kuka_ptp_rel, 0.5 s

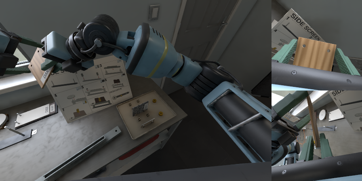R joints 108 1 -66 89 -99 50 58, 464 235 382, 10 89 -45, 52 -43 -74, 16. L joints 88 64 -32 128 -120 89 100, 520 321 387, 80 -6 -60, 44 -61 65, 89. Torso joints 429. Base. Head -4 47. Camera 182 -6 559, 68 -5 -73, -7 -100 0

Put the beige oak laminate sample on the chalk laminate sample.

R: PTP_REL {A1 0.25, A2 2.91, A3 1.35, A4 3.00, A5 1.54, A6 1.39, A7 0.02}
R: GRIP(26.3)
L: PTP_REL {A1 0.06, A2 -0.07, A3 -0.03, A4 0.02, A5 -0.03, A6 0.08, A7 0.03}
L: GRIP(75.5)
